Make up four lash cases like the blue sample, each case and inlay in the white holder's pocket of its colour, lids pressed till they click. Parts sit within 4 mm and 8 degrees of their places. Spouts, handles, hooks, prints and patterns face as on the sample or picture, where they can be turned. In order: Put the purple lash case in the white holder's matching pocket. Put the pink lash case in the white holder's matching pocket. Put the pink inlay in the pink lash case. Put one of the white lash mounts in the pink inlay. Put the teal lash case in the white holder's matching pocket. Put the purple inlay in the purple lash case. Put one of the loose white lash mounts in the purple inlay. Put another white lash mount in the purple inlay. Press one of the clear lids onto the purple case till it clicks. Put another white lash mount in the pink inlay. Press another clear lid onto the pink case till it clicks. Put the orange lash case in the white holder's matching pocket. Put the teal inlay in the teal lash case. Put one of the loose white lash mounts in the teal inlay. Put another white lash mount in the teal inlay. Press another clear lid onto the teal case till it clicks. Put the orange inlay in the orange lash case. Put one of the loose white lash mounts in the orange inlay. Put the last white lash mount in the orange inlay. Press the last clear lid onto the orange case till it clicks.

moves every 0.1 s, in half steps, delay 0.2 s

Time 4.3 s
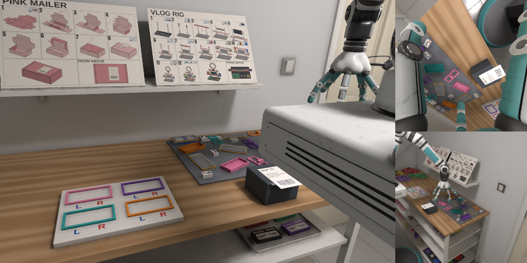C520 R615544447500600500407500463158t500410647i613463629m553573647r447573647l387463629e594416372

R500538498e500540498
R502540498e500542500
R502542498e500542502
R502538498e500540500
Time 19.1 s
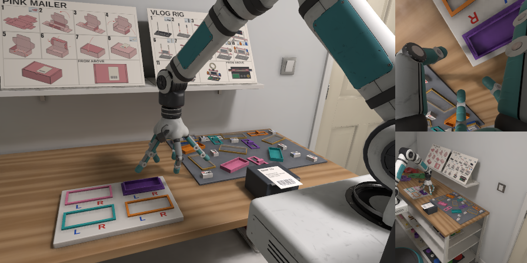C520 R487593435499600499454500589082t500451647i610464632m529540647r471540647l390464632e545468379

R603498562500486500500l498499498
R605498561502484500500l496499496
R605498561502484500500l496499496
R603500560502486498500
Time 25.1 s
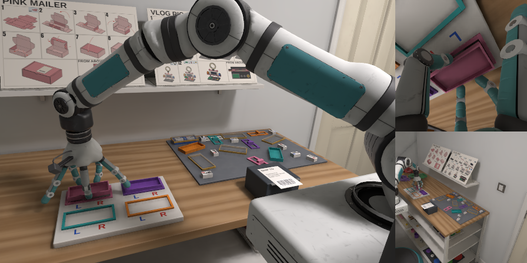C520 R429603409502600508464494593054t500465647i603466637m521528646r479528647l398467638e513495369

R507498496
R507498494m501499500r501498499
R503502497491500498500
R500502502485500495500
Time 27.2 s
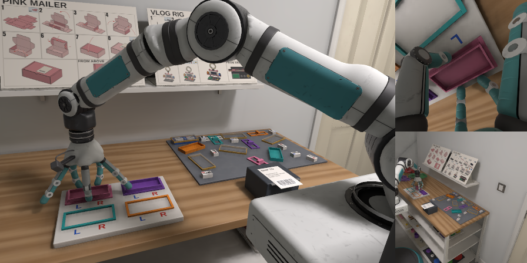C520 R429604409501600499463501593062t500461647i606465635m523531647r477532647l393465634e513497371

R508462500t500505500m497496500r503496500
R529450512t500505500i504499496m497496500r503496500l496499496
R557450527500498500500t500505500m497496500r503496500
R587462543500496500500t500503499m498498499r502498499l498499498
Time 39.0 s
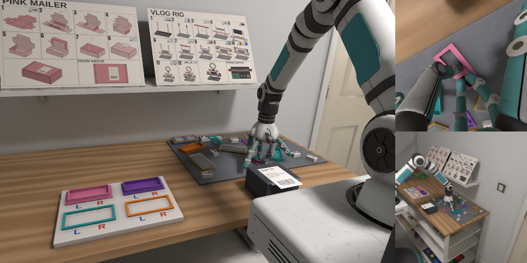C520 R566606474500600500448500585014t500487647i611464631m509512648r490514647l387463629e577473400

Rt500503499m498498499r501499499l501500500
Rt500505498i499500500m498496498r501499498l504501503
Ri498501502l506502505
R502496500i497501502r501498499l504501503
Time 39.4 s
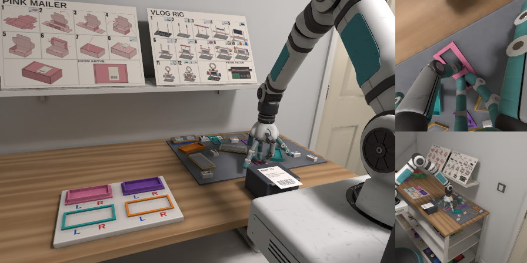C520 R566606474500600500448500585012t500485647i611464631m508512647r492511647l387463629e577473401

R502482500i499500501r500497499l503501503
R497464497i499500501l503501503
R479446486500494500500i497501502l503501503
R454438475500486500500i499501501m499497499l505502504
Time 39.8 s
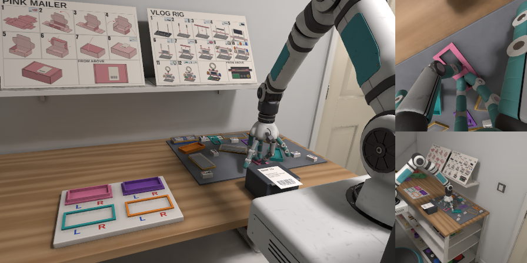C520 R566605474500600500448500585012t500487647i607465634m508511646r492512647l393465633e577472400

R422452460502476502500
R397474449502470502500i498501501
R383490441502466502500i498500501
R381498442500464502500
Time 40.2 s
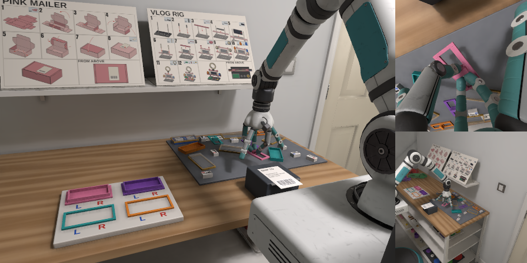C520 R556594469499600501440499580012t500487647i607466635m508511647r492512647l397467637e574466392

R383500439500464502500i497501502
R385498441503464503500
R385496441503466503500
R385498441503466503500
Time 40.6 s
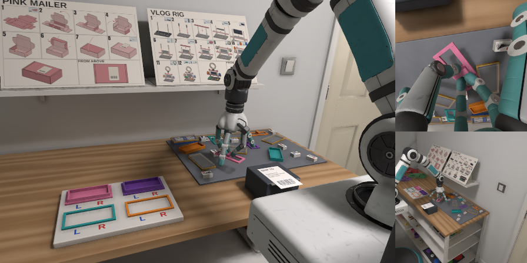C520 R530593457499600502421498561012t500487647i604466636m508511647r492512647l398467638e564464385

R385500441503466503500
R385498441502464502500
R385498441502464502500
R385498441503466503500
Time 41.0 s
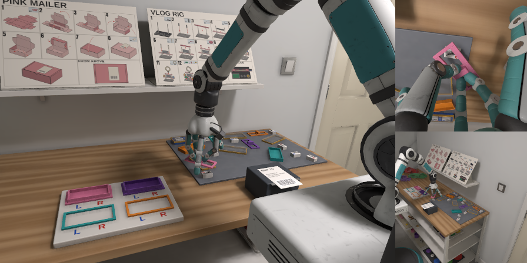C520 R505593444497600504408495539012t500487647i602467638m508511647r492512647l398467638e554464380

R385498441503466503500
R385498441504464501500
R385498441504464501500
R385498441504466501500
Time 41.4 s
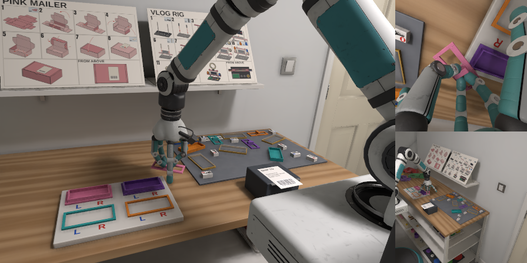C520 R479593432495600505401494513012t500487647i602467638m508511647r492512647l398467638e543468376

R385498443504466501500
R385498443504466501500
R387500442505466503500
R396504447502468502500
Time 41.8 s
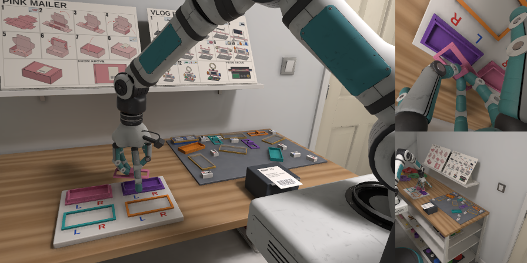C520 R454593419494600507401495487012t500487647i602467638m508511647r492512647l398467638e531474371

R424512459502476502500
R451520474502484502500
R479514488
hold
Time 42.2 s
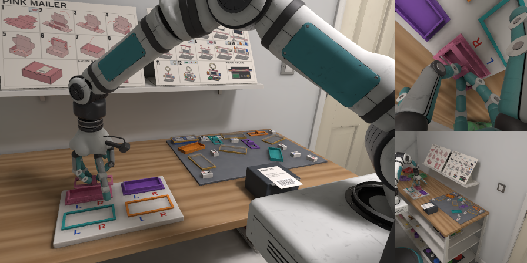C520 R431595409492599508406495465012t500487647i601467638m508511647r492512647l398467638e519484368

Rt500503499m499496498r499497499
R504496499
hold
hold
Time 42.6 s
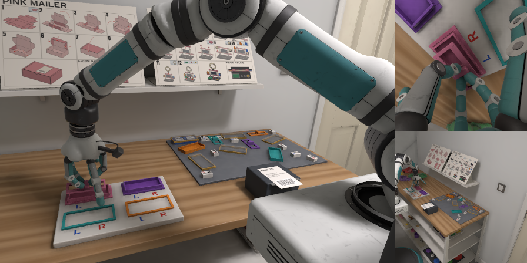C520 R428597407492599508408495462012t500487647i601467638m508511647r491511647l398467638e517487367

R504496499
hold
hold
hold
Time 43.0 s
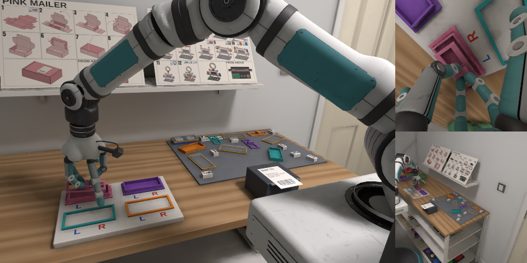C520 R428597407491599508408495462012t500486647i601467638m508511646r491511646l398467638e518487367

R504504501500498500500
R504510501500496500500
R504512501
R504508499
R508504500
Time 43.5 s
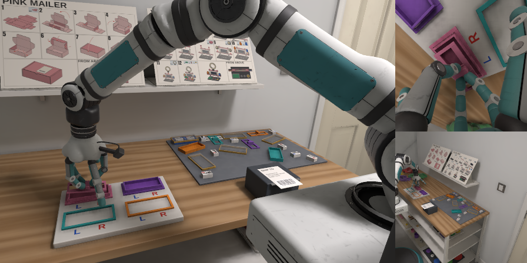C520 R429598408491599508408495461012t500486647i601467638m508511646r491511646l398467638e517487368

R511500502502500500500
R506500501503500495500
R502502498504500491500
R503502493
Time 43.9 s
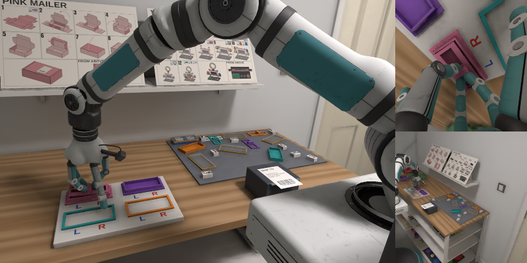C520 R430600408492599508408496461012t500486647i601467638m508511646r491511646l398467638e517487368

R504500491499500496500
R505500493493500497500
R502504500487500495500
R499506504487500495500t500504498m501496499r500499500
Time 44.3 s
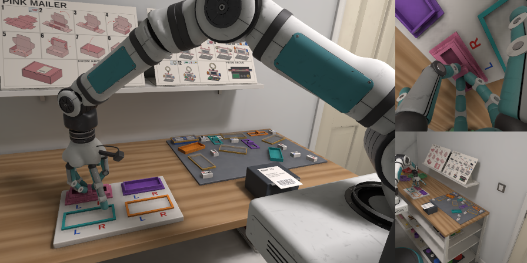C520 R430601407496599510408500461012t500486647i601467638m507511646r491511646l398467638e516489367

R499506504489500496500
R500502502494500499500
hold
hold
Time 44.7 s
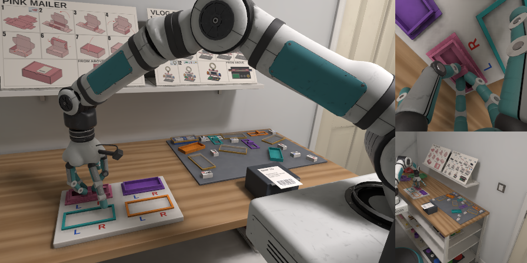C520 R429602408500600501408500461012t500486647i601467638m508511646r491511647l398467638e514494370

R502498500500500500500t500503498m500497499
Rt500501500m500499500r500499500
Rt500499500m500501500r500501500
Rm501501500r499501500
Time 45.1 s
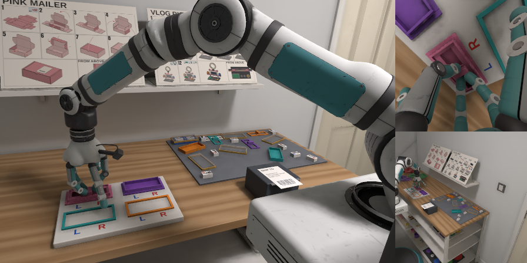C520 R430603408500600500408500461012t500486647i601467638m508511647r491511647l398467638e514495371

Rt500499500
Rt500499500m501501500r499501500
Rt500497500m502502500r498503500
Rt500494500i504499497m504505500r496505500l497499498
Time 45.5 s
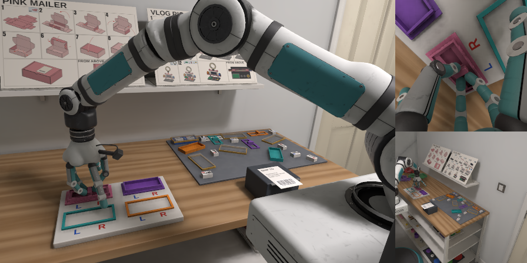C520 R430603408500600500408500461014t500485647i601467638m508512647r490512647l398467638e514495371

Rt500495499i507497495r497504500l493498495
Ri509497493r499503500l492497494
R502494500t500500499i507498494m501501500r500501500l494498495
R502480500t500497500m502502500r499503500l497499497
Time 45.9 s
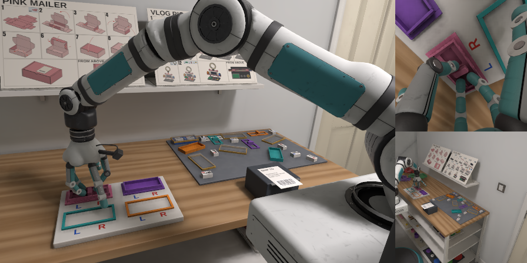C520 R430603408500600500408500461024t500480647i605466636m511516647r488516647l394466636e514495371

R509462502500504500500t500494500i504499496m504505500r496505500l497499497
R535454511500516500500t500490500i504498496m506508500r494508500
R565458525500532500500t500489500m507509500r493509500l497499497
R593472541500548500500t500491500m505508500r495508500
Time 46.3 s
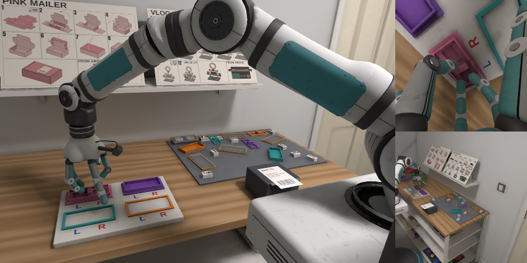C520 R430599408500600500408500462030t500476647i609465633m514519647r486519647l390464632e515493370

R609486550500560500500i504499496l497499497
R618496552500564500500
R618498552500564500500m501501500r499501500
R618498552500562498500
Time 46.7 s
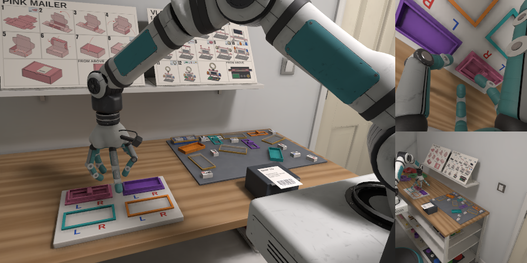C520 R448593416500600500400500494053t500465646i610464632m520528647r480528647l389464631e526480372

R618496552500562498500
R618498552500564498500
R617498550500564500500
R617498550500562500500
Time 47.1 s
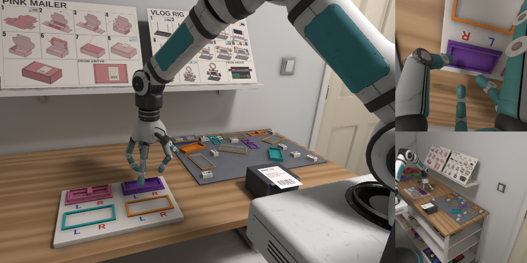C520 R473593427500600500408500540055t500464646i610464631m521529647r479529647l389464631e538471376

R616498553502562498500
R611506552502560498500
R601516544500554498500
R572528529500538500500
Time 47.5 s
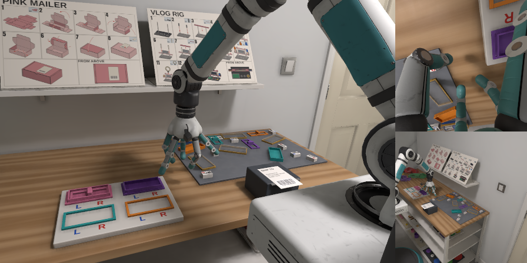C520 R497593439499600500437500578055t500464646i611464631m521529647r479529647l389464631e550466379

R538534516500520500500
R515522505502508498500
hold
R502498498500500500500
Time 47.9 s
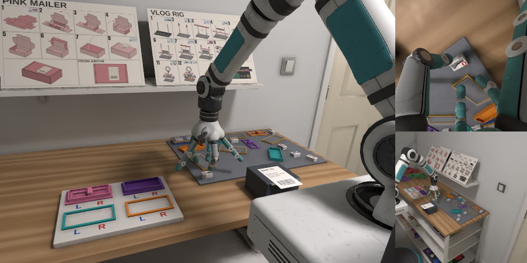C520 R513599446499600500463500593055t500464646i611464631m521529647r479529647l389464631e555466384

hold
hold
R505516495500506500500t500502500i502499498m499498500r501498500l498499498
R507532492500512500500t500505500m497495500r503495500
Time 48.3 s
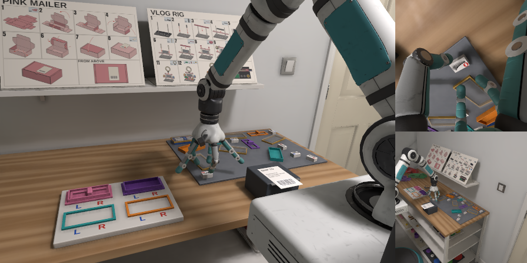C520 R513600446500600500463500593055t500464646i611464631m521529647r479529647l389464631e555467385

R505530495t500508500m495493500r505493500
R503518497t500510500m494491500r507491500
Rt500511500m493491500r507491500
Rt500511500m493490500r507490500
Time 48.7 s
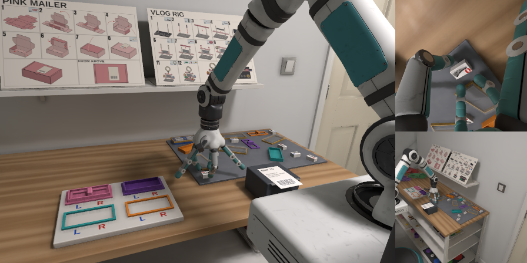C520 R514605445500600499468501595046t500469647i611464631m518525647r482525647l387463629e553469387

Rt500511500m493491500r507491500
Rt500503498i501500499m497497498r503496498l501501501
Rt500502497i499501501m499498497l503501503
Ri498501502l504501504
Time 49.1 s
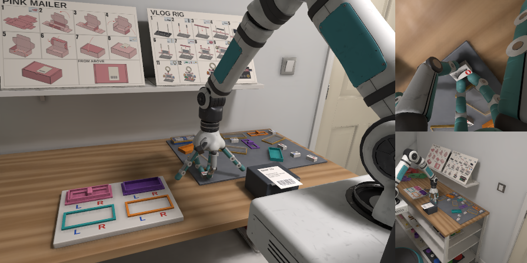C520 R514606445500600500468500595022t500481648i611464631m511516648r489516648l387463629e553469387

R502496500t500503498i498501502m500499499r500499499l504501503
R502482500i498500501
R500464498m501499500r500498499l502501502
R483446489l504502503
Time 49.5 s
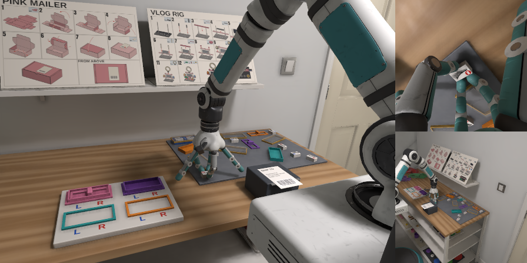C520 R514606445500600500468500595022t500480646i608465634m511515646r489515646l392465633e553469387

R463442479i496501503m500498499
R432454468t500503499i495502504l502500501
R405474459500498500500r499498499l502500501
R393490451
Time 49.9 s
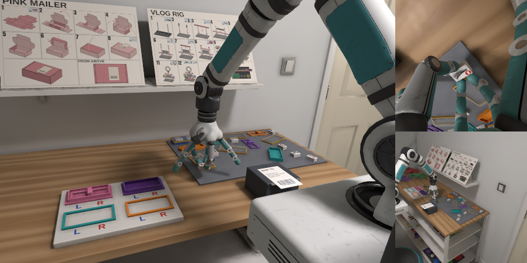C520 R510596443500600500468500595022t500480646i606465635m511516646r489515646l396467637e554465382

R393496449500498502500
R393498451500498502500
R393498451m501498500
R393498451500498500500
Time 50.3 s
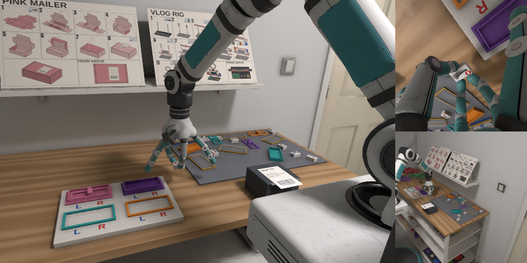C520 R488593434500600500467500594022t500480646i602467638m511515646r489515646l398467637e545467378

R393498451
R393498451498498502500
R393500451498498502500
R398502453500498502500
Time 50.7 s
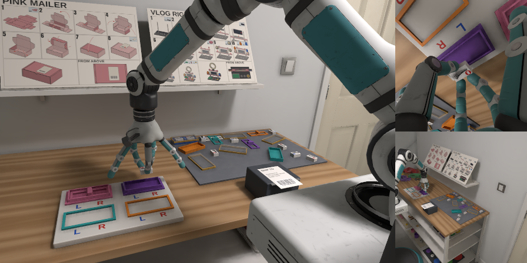C520 R464593423501600500466500594023t500480646i602467638m511515646r489515646l398467637e533474375

R407506457500498502500
R434514467
R461520480
R484514491
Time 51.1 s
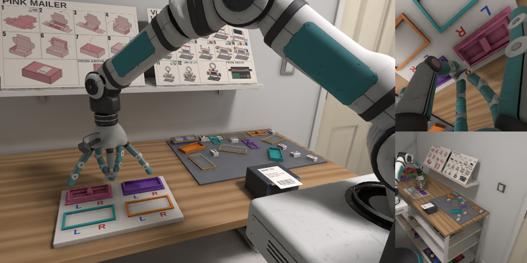C520 R441594414501600500465500594023t500480646i602467638m511515646r489515646l398467637e522484372

hold
R502498500500498502500
R504498499
hold
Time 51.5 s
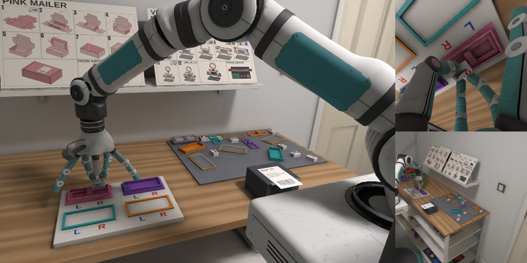C520 R436597411500600500465500594023t500480646i602467638m511515646r489515646l398467637e518489371

hold
R503500497
R505506495
R505510495500498500500
R503512497
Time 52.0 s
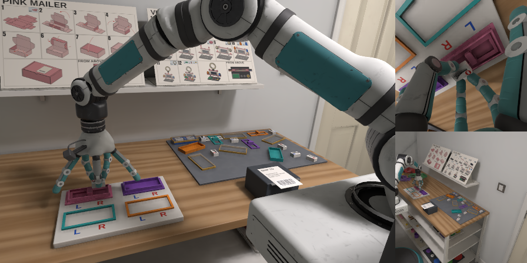C520 R436598411500600500464500593023t500480646i602467638m511515646r489515646l398467637e518488371

R504510499
R502506500
R502504500
hold
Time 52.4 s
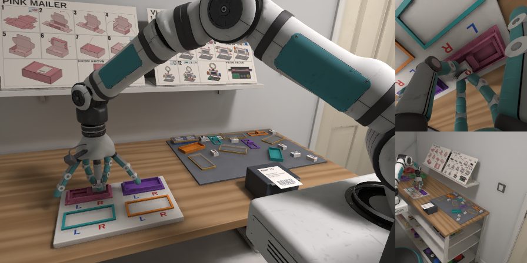C520 R436600410500600500463500593023t500480646i602467638m511515646r489515646l398467637e518489371

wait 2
R504498499t500502499m501499500r499499500
R504500499t500501500m500499500r500499500
Rt500499500m500501500r500501500
Rt500499500m501501500r499501500
